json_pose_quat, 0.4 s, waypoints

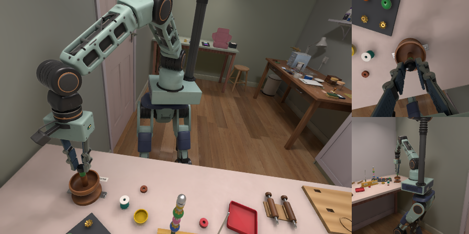R 498 -362 930, 0 0 -100, -27 -96 0, 25. Base. Camera 915 -210 1389, -80 24 -55, 21 97 13
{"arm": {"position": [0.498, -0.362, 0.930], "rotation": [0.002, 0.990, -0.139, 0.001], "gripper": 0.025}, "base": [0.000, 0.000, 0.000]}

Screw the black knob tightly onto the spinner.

{"arm": {"position": [0.499, -0.363, 0.930], "rotation": [-0.002, 0.991, -0.136, 0.003], "gripper": 0.040}}
